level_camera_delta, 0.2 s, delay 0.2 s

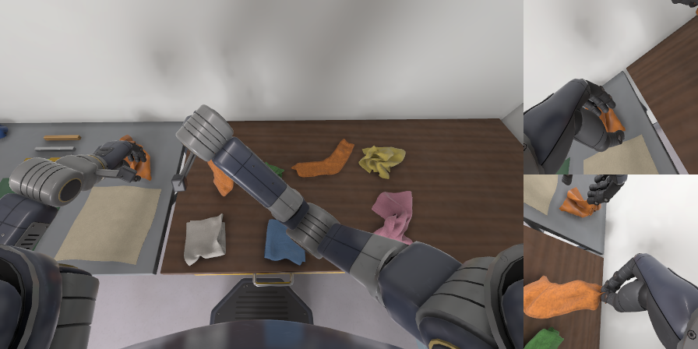R -135 436 375, 27 86 43, -84 0 53, 0, tips 16 40 125, 22 52 126, 8 51 126, -12 47 122, -28 49 109. L -339 488 333, 0 98 20, 2 20 -98, 40, tips 15 -19 125, 21 -74 125, 4 -74 125, -12 -75 122, -27 -77 109. Base. Head 0 57. Camera 1471, 0 84 54, 100 0 0

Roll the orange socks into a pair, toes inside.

R514466504505504500500t504541476i496476488m497488493r500500500l500500500 L500500500500500500499t500500500i500500500m500500500r500500500l500501500
